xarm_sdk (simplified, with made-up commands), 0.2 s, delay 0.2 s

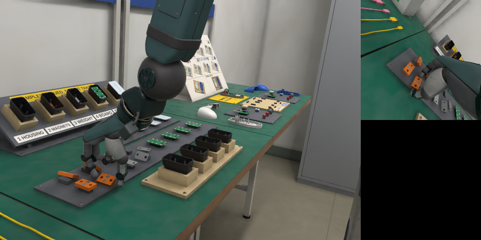R -4 -551 21, -12 0 -99, 3 -100 0, 27, tips 15 18 125, 15 76 125, 6 44 74. Base. Camera 454 -169 310, -86 -44 -28, -47 88 8
arm.set_servo_cartesian([-4.0, -550.7, 20.7, -179.7, 7.0, 1.9])
arm.set_gripper_position(238)
arm.move_thumb(15.0, 18.1, 124.6)
arm.move_index(15.2, 76.3, 125.2)
arm.move_middle(6.0, 43.7, 74.2)
base.move(0.0, 0.0, 0.0)

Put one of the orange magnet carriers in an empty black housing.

arm.set_servo_cartesian([-4.0, -550.9, 21.0, -179.8, 6.9, 2.0])
arm.set_gripper_position(143)
arm.move_thumb(15.1, 26.9, 124.6)
arm.move_index(15.3, 69.1, 125.2)
arm.move_middle(6.0, 43.7, 74.4)
base.move(-0.1, 0.0, 0.0)
